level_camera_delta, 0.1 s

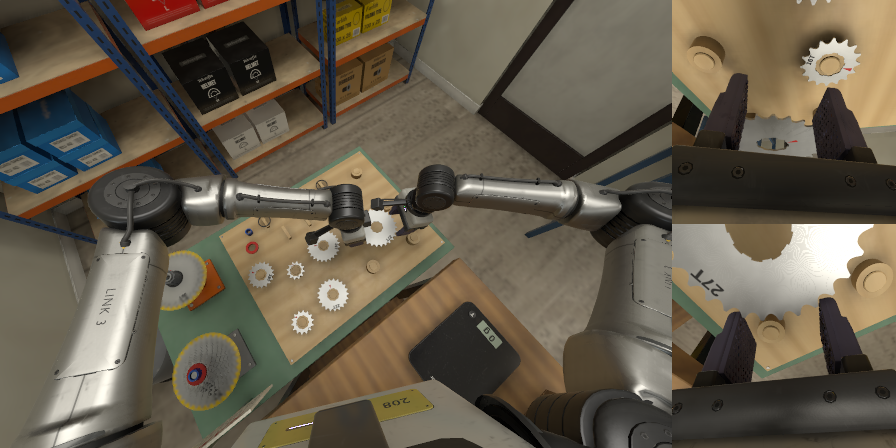R 180 580 232, -16 99 -4, -22 0 98, 54. L 47 580 202, 16 99 4, -22 0 98, 55. Base. Camera 692, 0 93 36, 100 0 0

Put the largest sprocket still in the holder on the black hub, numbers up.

R443477498500502501499 L451476502500502499499 B500500500
